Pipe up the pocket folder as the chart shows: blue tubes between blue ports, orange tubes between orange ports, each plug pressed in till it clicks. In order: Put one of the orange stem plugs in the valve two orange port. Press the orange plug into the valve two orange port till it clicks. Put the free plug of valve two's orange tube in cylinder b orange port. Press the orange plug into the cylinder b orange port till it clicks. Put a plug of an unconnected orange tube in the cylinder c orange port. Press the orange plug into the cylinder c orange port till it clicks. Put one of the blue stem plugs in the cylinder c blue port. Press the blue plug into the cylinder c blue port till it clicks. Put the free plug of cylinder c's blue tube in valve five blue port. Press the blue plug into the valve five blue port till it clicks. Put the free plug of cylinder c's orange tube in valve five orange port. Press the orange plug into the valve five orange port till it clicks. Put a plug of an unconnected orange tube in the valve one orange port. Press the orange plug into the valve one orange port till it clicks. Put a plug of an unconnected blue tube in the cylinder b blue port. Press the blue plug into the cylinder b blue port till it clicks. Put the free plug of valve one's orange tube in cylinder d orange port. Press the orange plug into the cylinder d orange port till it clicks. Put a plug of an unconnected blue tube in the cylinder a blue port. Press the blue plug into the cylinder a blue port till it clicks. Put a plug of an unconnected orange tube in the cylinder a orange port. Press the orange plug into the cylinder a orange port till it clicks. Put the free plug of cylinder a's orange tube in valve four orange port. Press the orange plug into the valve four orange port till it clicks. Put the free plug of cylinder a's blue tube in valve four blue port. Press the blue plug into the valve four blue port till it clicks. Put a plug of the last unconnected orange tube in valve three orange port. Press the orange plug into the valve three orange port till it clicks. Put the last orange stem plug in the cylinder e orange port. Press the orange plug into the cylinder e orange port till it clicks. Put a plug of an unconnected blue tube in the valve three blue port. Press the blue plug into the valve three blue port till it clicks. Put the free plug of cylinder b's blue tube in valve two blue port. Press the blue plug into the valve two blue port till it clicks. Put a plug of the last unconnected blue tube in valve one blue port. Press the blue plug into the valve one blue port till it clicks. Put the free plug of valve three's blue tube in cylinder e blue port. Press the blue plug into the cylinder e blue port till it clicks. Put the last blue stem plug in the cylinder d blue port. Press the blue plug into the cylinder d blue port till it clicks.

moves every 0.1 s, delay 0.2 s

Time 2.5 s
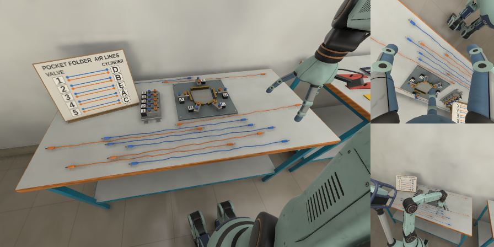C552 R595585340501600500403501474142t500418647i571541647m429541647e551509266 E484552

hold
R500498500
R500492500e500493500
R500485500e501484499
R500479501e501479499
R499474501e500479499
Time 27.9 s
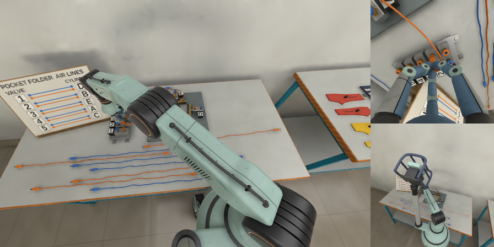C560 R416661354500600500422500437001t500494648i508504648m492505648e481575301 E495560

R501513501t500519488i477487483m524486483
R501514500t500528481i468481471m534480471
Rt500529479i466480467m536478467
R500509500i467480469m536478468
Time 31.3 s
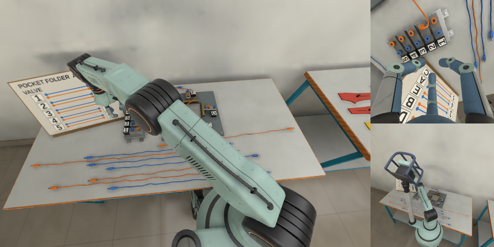C560 R416645354500600500422500437033t500476646i521512646m479512647e483567300 E495560

B501538500
B500538499
B500538499
B500538500
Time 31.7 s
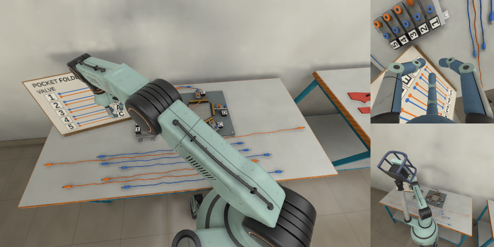C560 R416645354500600500422500437033t500476646i521512646m479512647e483567300 E495560

B501538500
B501538500
B500537500
B500535500
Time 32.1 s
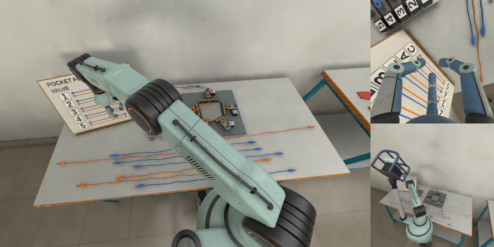C560 R417645354500600500422500437033t500476646i521512646m479512647e483567300 E495560

B500533499
B501531499
B501529500
B500528500
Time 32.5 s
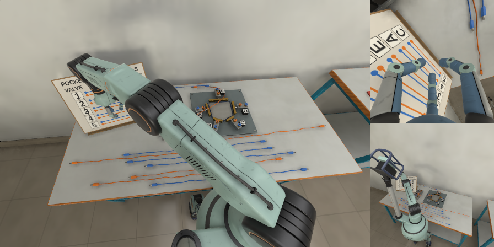C560 R416645354500600500422500437033t500476646i521512646m479512647e483567300 E495560

B500525500
B500522500
B500519500
B500515500
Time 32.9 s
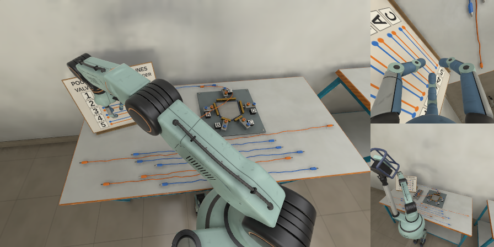C560 R417645354500600500422500437033t500476646i521512646m479512647e483567300 E495560

B500512500
B500508500
B500505500
hold
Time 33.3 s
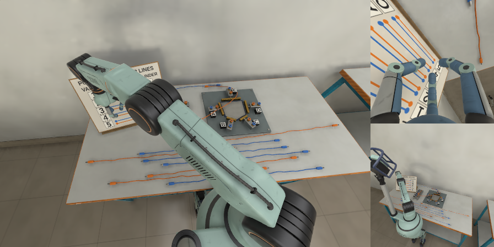C560 R417645354500600500422500437033t500476646i521512646m479512647e483567300 E495560

hold
R503499501500501500500t500499500i501501500m499501499
R514495508498509501500t500496500i504502500m496502499
R526491516496518501500m496502500
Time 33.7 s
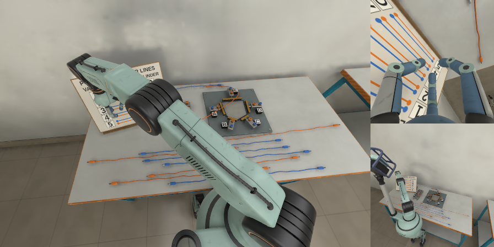C560 R417645354500600500422500437033t500476646i521512646m479512647e483567300 E495560

R537489522495526502500
R541488524494531503500
R541487524493532503500
R540489523493532502500
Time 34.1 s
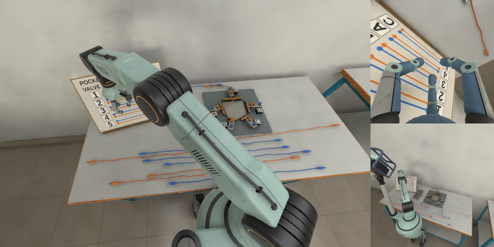C560 R427642360498600496409496459040t500472646i524514646m476514646e490560304 E495560

R540491524494533502500
R538493523494532503500
R538494522493532503500
R537496521493532502500
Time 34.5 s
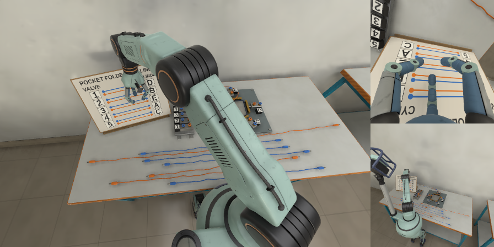C560 R445637370489599490401490508041t500472646i525514646m475514647e503552309 E495560

R536497521493533502500
R535498520493532503500
R535498520493532503500
R535499520492532503500
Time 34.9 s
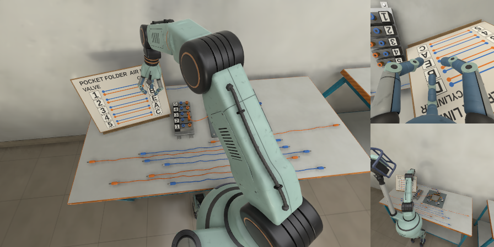C560 R461635379478597488418489556041t500472646i525514646m475514647e514548313 E495560

R535500520492532503500
R535501520492532503500
R534500519491531503500
R534500519491531504500
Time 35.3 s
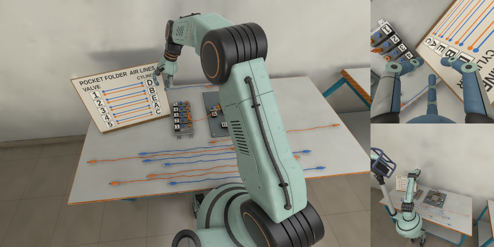C560 R477634387468594490456494589041t500472646i525514646m475514647e525546317 E495560

R534500520492531504500
R535500520491532505500
R535502519491532505500
R534503519491531505500
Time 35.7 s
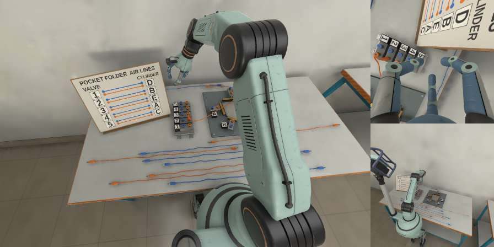C560 R492634396458591496502506600041t500472646i525514646m475514647e535545319 E495560

R534505519490531506500
R534508520490531506500
R535511520489531507500
R535514519489530507500
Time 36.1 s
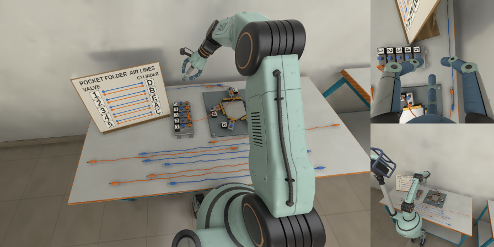C560 R507636404450587505547522585041t500472646i525514646m475514647e544547321 E495560

R534519520489530507500
R533522519488530508500
R533525519488530509500
R533529519488530509500
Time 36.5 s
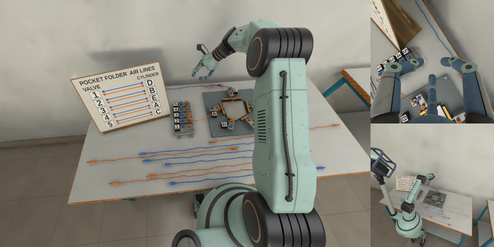C560 R523642413446583515576541550041t500472646i525514646m475514647e553552325 E495560

R532532518488529510500
R532535519488529510500
R530539520489528510500
R526542519490526511500
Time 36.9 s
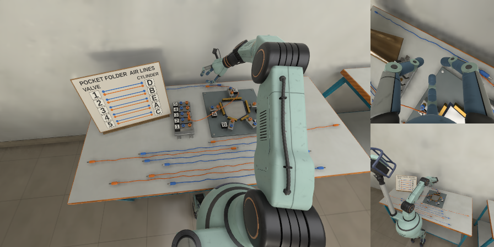C560 R537654421443578525581558504041t500472646i525514646m475514647e562563329 E495560

R515541515492520509500
R504535511495513506500
R498521506498506503500
hold
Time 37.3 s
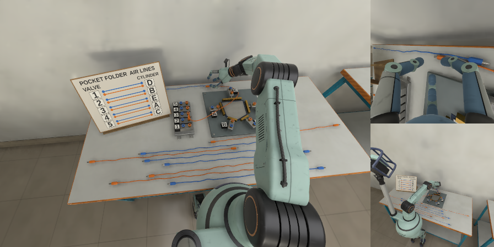C560 R548672429442574535566567466041t500472646i525514646m475514647e568581333 E495560

hold
hold
R495504502
R490509505t500506500i495497500m505497500
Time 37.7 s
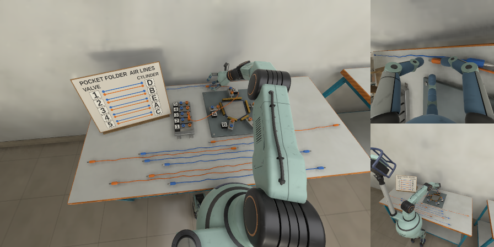C560 R548677430442573537562568461041t500472646i525514646m475514647e568587334 E495560

R489511505500499500500t500512500i490494500m511494500
R491510504t500512500
R494507502t500512500i490494500m511494500
R496504500t500502499i497498499m504498498
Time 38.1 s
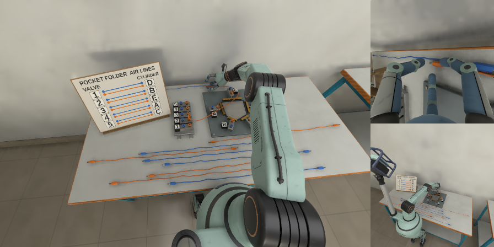C560 R545680432442573536562568461032t500477647i521512647m479512647e567591335 E495560

R497502498t500507497i490494496m510494495
R497502496t500513494i483491491m517490490
R498502496t500516492i480489488m519489488
R498503496t500511494i486492491m514492491
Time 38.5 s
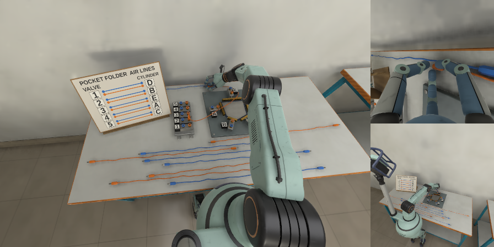C560 R542682432442573536562568462012t500486646i513507646m489507645e565593335 E495560

R498504497t500504498i494497497m506497497
R498505498t500495502i504503503m495503503
R499505499t500497501i502503502m497502502
R499505499t500498501
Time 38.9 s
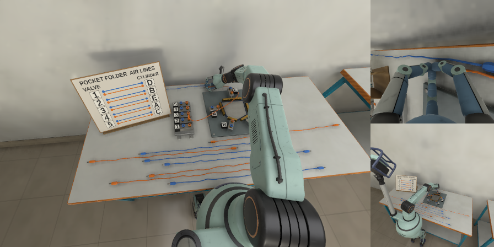C560 R542683431442573536562569462000t500492644i506502643m495502642e565591335 E495560

R500505500
Rt500501500
hold
hold
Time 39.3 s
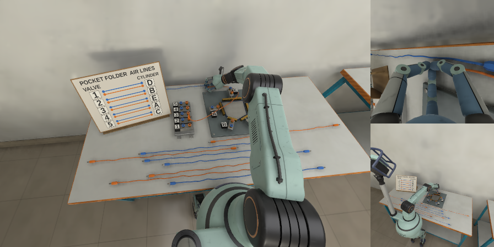C560 R541684430442573537562569462003t500488645i507499642m492504644e565591335 E495560

hold
Ri501506503
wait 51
R499500499t500501500i503505503m499501501
R499497500t500494501i509509504m493504502
R500495502t500487501i515512504m486508502
R503493503t500484501i516513503m485509502
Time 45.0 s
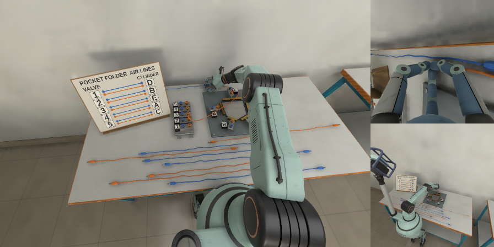C560 R541683430442573536562569462004t500488646i508500643m491505645e565591335 E495560

R507490500t500489500i515512502
R510489498i508507501
R513490498i503503500
R513493499
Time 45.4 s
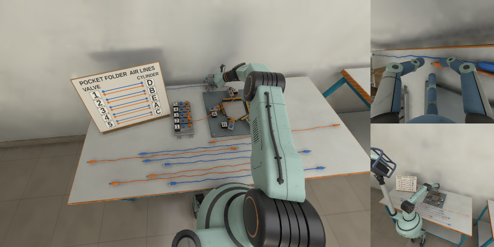C560 R543679430442573536562568462038t500472647i524513647m477513647e566589335 E495560

R509496500i499500500
hold
hold
hold
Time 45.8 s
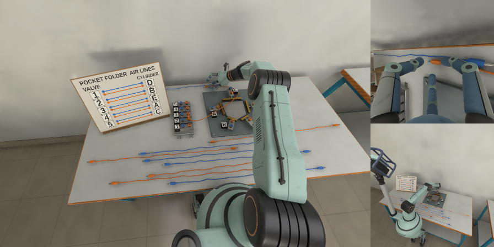C560 R548677430442573536562568462041t500472646i525515647m476514647e568586334 E495560

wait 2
R494505501499499500500
R489510502
R489512503500499500500
R491512504t500506500i495496500m506497500
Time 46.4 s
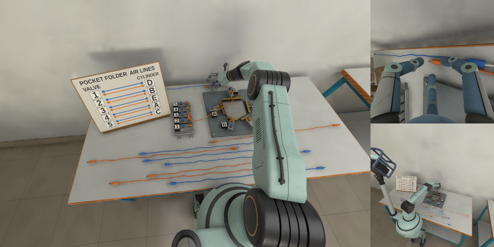C560 R547678430442573535562568462041t500472646i525515647m476514647e568588334 E495560

R494509504t500512500i489493500m511494500
R497507502t500512500m511493500
R499504501t500506500i494497499m503498499
R500503500t500504498i494497497m507496497
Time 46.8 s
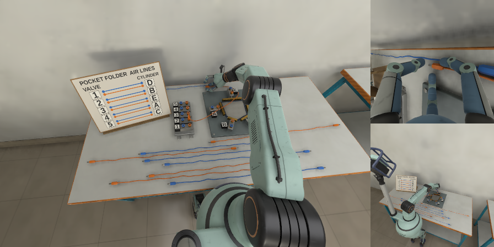C560 R543682432441573535563568462032t500477647i521512647m480512647e566594335 E495560

R500503500t500505498i492496496m509495496
Rt500505498
Ri494497498
hold
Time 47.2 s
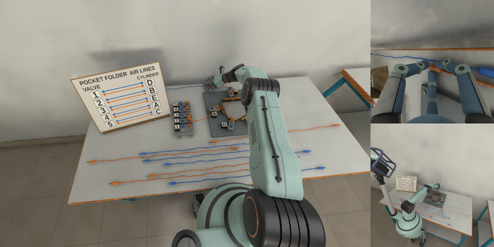C560 R543684432441573535563568462014t500485645i513507645m487507646e566596335 E495560

Rt500501500
Rt500502500i494498498m506499498
Rt500503499i493498497m508498496
Rt500503499i492497497m509497496
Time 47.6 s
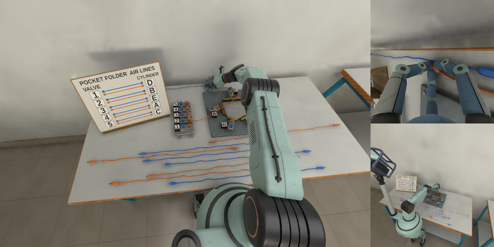C560 R543684432441573535563568462008t500489644i512505645m489504645e566596335 E495560

Rt500503498i491496496m510497495
Ri491497496
Rt500502499
Rt500502499i490497495m511497494
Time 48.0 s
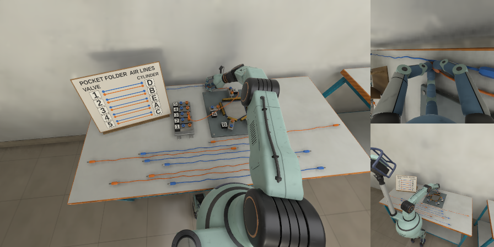C560 R543684432441573535563568462004t500492643i511504645m490503645e566596335 E495560

R500501500t500505498i487495493m514495492
Rt500503498i489496494m512496493
R500501499t500505497i486495492m516495491
Rt500506497i485495491m517494490
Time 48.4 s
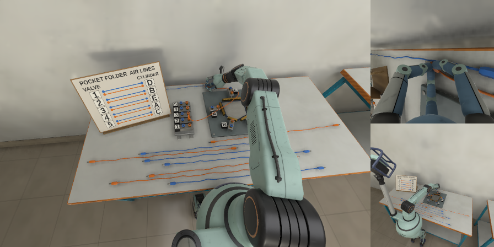C560 R543684432441573535563568462003t500493643i510503644m490502645e566596335 E495560

R500501500t500507496i484494490m518494489
Ri483494490
hold
hold
